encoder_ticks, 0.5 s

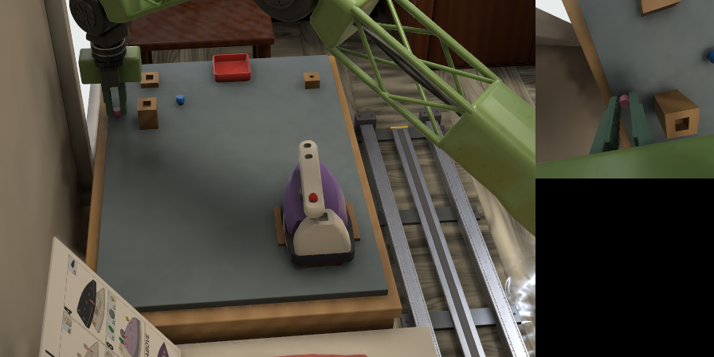R joints 2 59 62 1 59 49, 1094 -39 22, 0 1 -100, -78 -62 -1, 16. Torso joints 586. Base. Camera 70 962 1054, 42 -63 -65, -83 -55 0
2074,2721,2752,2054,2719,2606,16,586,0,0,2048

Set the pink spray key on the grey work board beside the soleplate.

2073,2659,2774,2052,2763,2595,9,586,0,0,2048
